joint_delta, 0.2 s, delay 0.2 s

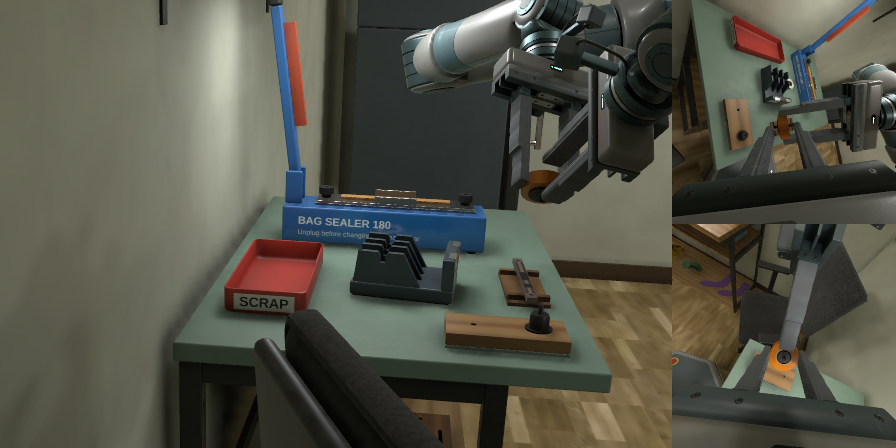R joints 78 5 -77 123 -118 72 12, 413 229 204, 11 65 -75, 96 14 25, 49. L joints -3 81 8 137 115 -56 38, 407 257 219, 19 -75 -63, -11 -65 75, 38. Torso joints 677. Base. Camera 677 1210 412, -2 -96 -26, -100 1 4

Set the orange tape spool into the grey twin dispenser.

R500500500500500500500490 L505501494498502501498471 B500500500
